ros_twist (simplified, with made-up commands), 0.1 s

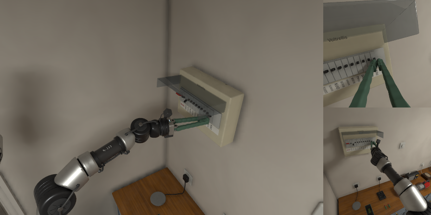R 730 29 1569, 97 -26 -1, -26 -97 0, 0. Camera 233 -470 2064, 43 72 -54, 86 -51 0

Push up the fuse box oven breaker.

twist: {linear: {x: -0.041, y: 0.176, z: -0.058}, angular: {x: 0.00, y: 0.00, z: 0.00}}
gripper: {position: 0.000}
